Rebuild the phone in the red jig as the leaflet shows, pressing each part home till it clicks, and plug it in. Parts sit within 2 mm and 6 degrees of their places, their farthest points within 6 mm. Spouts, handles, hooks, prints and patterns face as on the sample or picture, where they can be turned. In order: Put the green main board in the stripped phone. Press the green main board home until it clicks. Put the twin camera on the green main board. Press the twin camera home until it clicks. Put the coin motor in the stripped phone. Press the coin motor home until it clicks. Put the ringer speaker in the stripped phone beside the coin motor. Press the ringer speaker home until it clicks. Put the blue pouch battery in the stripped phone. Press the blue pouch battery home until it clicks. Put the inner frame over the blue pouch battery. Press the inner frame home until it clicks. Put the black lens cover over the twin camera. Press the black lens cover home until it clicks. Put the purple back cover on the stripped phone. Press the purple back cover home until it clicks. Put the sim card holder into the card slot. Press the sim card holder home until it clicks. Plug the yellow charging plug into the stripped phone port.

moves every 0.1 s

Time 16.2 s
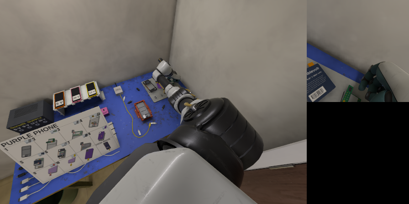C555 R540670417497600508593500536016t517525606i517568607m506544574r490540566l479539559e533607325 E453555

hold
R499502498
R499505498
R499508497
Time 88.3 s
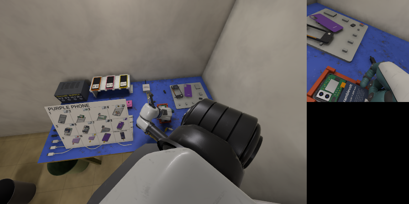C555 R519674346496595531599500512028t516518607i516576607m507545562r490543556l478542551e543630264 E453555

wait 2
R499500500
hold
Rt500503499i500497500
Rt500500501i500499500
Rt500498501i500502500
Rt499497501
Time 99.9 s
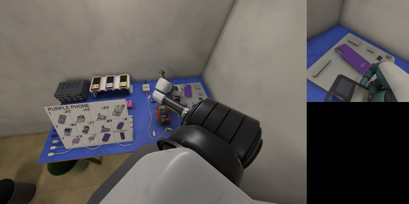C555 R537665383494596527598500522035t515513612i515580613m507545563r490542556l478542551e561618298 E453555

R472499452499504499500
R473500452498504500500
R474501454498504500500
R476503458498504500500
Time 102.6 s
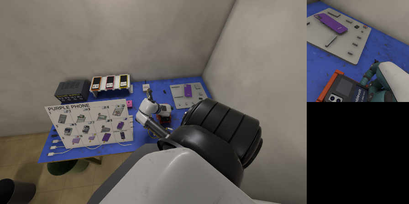C555 R519674351498597526599498512035t515513612i515581613m507545563r490542556l478542551e542631272 E453555

Rt499497504i500502504
hold
hold
hold
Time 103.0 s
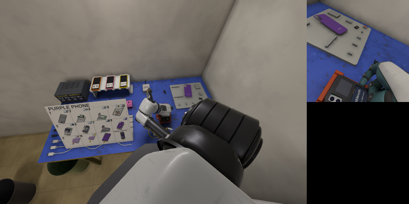C555 R519673352498597526599499512036t515513614i515583616m507545563r490542556l478542551e542631272 E453555

R500501500t499497502
R500498500t499496502
R499495500t499496502
R499493500
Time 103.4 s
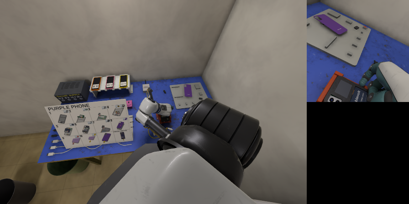C555 R519673351498597525599498512039t514510616i515583617m507545563r490542556l478542551e542631272 E453555

R498493499m500500501r500500501l500500501
Rt501500500i500501500m500499505r500500503l501498503
R499498499t501501499m500498507r500499503l500499503
Rm500498508r500498507l501498505
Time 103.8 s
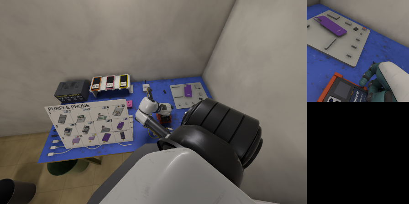C555 R519671351499597525599498512040t515509616i515583617m507543567r490542559l478540554e542631272 E453555

Ri500501500m500500506l500499503
R499499499499500500500t501510491i501489491m500501505r500499506l501499505
R499500498497500500500t500505499i500496499m500501502r500500503
R499500496495500501500t500512498i501488498m500500499r500501499l501500500
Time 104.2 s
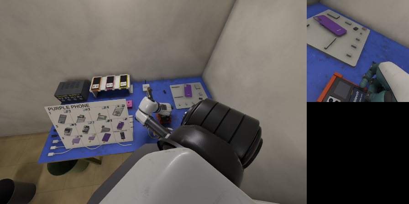C555 R519671351499597524599498512029t516516611i516576612m507543574r490540566l479539559e542631272 E453555

R500501496494500501500t500501496i500500496m500500501r500500501l500500501
R500501496494500501500t500500494i501501493
R500501496495500501500i500504495
R499500496495500501500t500500498i500498499
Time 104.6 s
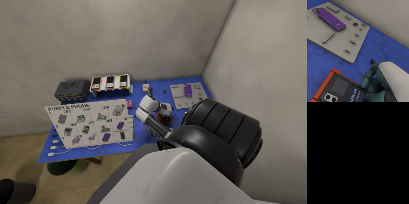C555 R519672349497599516599501512028t516517607i516577607m507543574r490540566l479539560e543630274 E453555

R500501495495500501500t501505499i501493499m500500499r500500499
R499502497496500500500t501514497i502485495m500500497r500500497l500500498
R499505498t500502499i500498499m499500500r500500499l501500500
R498507499499500500500t500498500i499504501m500500501r500500501
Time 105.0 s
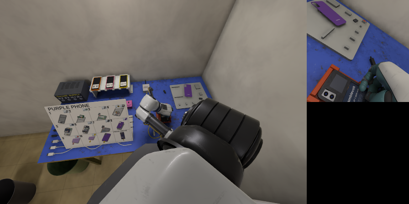C555 R519674348497599511599502512013t517526605i518566605m506543573r490540564l479539559e543630275 E453555

R498508499l500500501
R498510499t500495502i499507503
R498512499t500493502i499507503
R498515499t500492503i498508504
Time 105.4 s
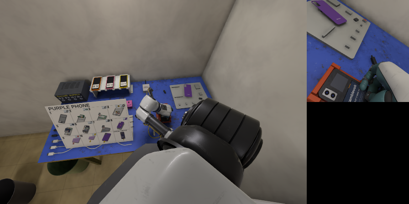C555 R519675349496599512599502512015t517526604i518568605m507543574r490540566l479539560e542630276 E453555

R498518499t500490503i498509504
R498520499t500489504i498510505
R499500502500500500500t500487504i498511506
Rt500486504i498511506
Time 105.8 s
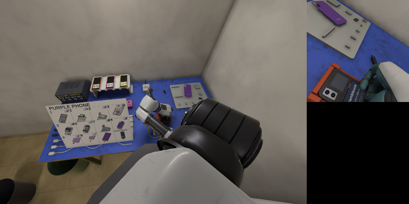C555 R519675350496599513599502512014t517527604i517569605m507543574r490540566l478539560e542630277 E453555

Rt500484503i498512505
Rt501484502i498514504
Rt502483502i498515504
R499502500t502481502i498517504
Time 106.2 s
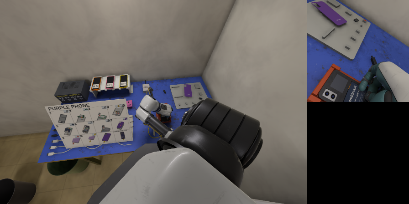C555 R519674349496599513599503512014t516526606i517568607m507543574r490540566l478539560e543630276 E453555

R499501500i497518504
R499500500t502479501i497519503
R499500499i497520503
R499499499t503480500i497521502
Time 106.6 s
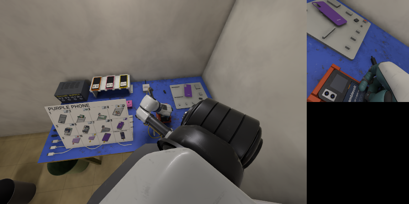C555 R519674348496599512599503512014t516526607i517568607m507543574r490540566l478539560e543630275 E453555

R499498499t503481500i497522503
R499494499t504483499i497523502
R499490499t504484499i496524502
R500488499t501497498i497517500
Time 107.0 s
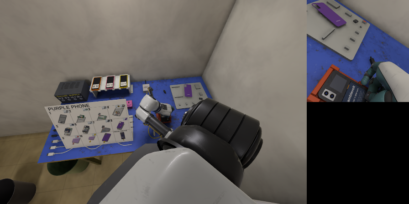C555 R519672348496599512599502512039t519511608i515588610m507544574r490540566l478539560e543630275 E453555

R499489500t498508498i501492499
R499492500t497508499i502484499
Rt498506499i502484498
Rt499503500i501491499
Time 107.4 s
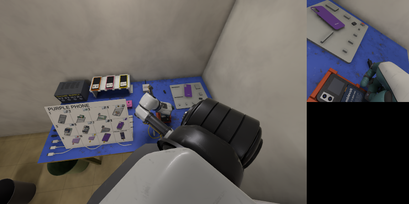C555 R519669348496599513599502512028t518519607i516579609m507544574r490540566l478539560e543630275 E453555

hold
hold
R502494500503500500500t500502500i501496500
R506490502507500500500
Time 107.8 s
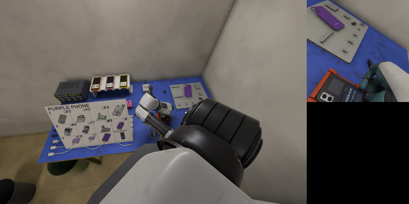C555 R519669348496599514599502512022t517521607i517573608m507544574r490540566l478539560e543630275 E453555

R516489506510501501500t500502500
R526492511509501501500t500502500
R537495517t500500499i500498499
R544497522500500499500t500503499i500496499m500500498r500500498l500500499
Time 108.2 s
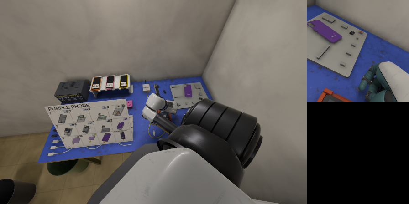C555 R529666353495597524599502511018t517523606i517569608m507544574r490540566l478539560e557626278 E453555

R549498525497501499500t500501500i500501500m499500500r500501500l501500500
R550498526496501499500i500502500
R550498525496502499500m500500501r500500501
R549498524496503499500
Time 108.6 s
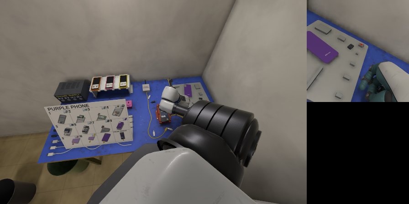C555 R549666362497598520600501510017t517525606i517570607m506543574r490541566l479539560e581606294 E453555

R550498525496505499500
R550497525496506499500
R550497526496507499500
R549497526496508499500
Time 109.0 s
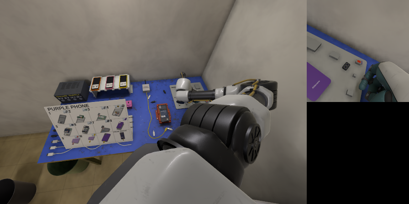C555 R570666372499599515600501502017t517524606i517570607m506544574r490540566l479539560e590576314 E453555

R548499526496508499500
R545503524497507499500
R535512517497505500500
R524519509497504500500
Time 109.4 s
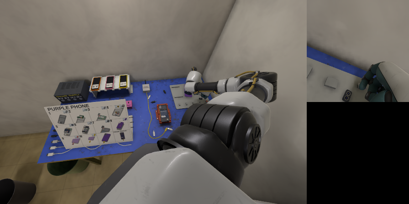C555 R588668382501599511600500492017t517524606i517570607m506544574r490540566l479539560e589577315 E453555

R511520502
R501515499499500499500
R497508498
hold
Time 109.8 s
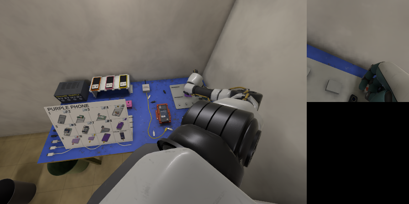C555 R591675383501600508600500490017t517524606i517570607m506544574r490540566l479539560e584591310 E453555

hold
hold
R501503498
R502508496501500501500
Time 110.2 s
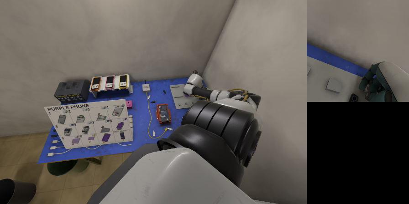C555 R591677383501600508600500490017t517524606i517570607m506544574r490540566l479539560e584592310 E453555

R501511496
R500510498
R499507500
R499505499
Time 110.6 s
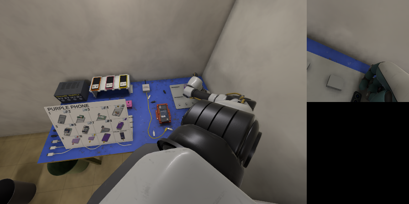C555 R592681382500600509600501490017t517524606i517570607m506544574r490540566l479539560e582596308 E453555

hold
hold
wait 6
Rt501505500i501490501
hold
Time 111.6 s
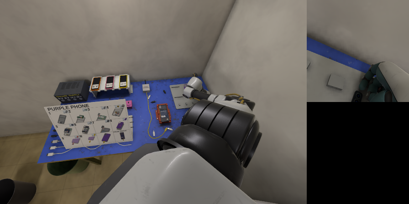C555 R591682382500600509600501490016t517525607i517568608m506544574r490540566l479539560e581597308 E453555

Ri500495500
Rt500499500
Rt500502498i501497497m500500499r500500499l500500499
Rt500504497i501494497m500500497r500500497l500500497
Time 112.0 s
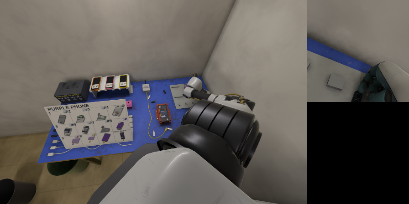C555 R592681382500600509600501490012t517526607i518564608m506544574r490540566l479539560e581597308 E453555

Rt500505498i501495498
Rt500506498i501494498m500500497r500500497
Rt500505498m500500497r500500497l501500497
R499498499m500500497
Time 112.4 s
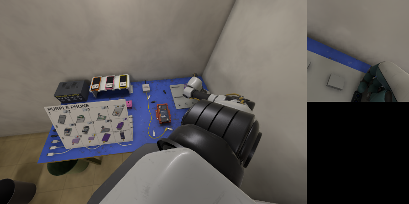C555 R591681382500600509600501490012t518527607i518564608m506544570r490540562l479539556e581597308 E453555

Rm500500497r500500497
R499497499m500500497r500500497l500500498
R499492499
R499485499m500500497r499501497l500501498
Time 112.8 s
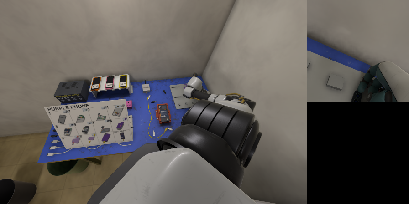C555 R591681382500600509600501490012t518527607i518564608m506544567r491540559l479539553e582596308 E453555

R497474500
R494467499500498500500
R487470497500495500500m500501498r500501499l500501499
R481477494500492500500
